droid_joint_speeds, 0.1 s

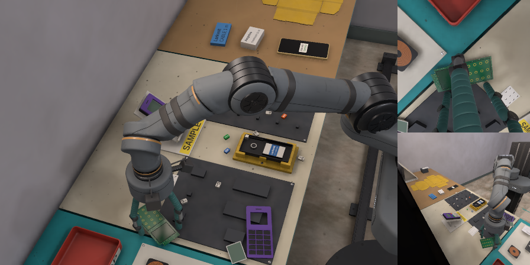R joints 13 -43 59 63 -17 66 -77, 630 217 795, 1 3 -100, 100 -2 1, 89. Torso joints 689. Camera 265 735 1830, 27 -59 -76, -94 -34 -7

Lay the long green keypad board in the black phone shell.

[0.00, 0.01, 0.01, -0.01, 0.00, 0.01, 0.00, 0.43, 0.000]
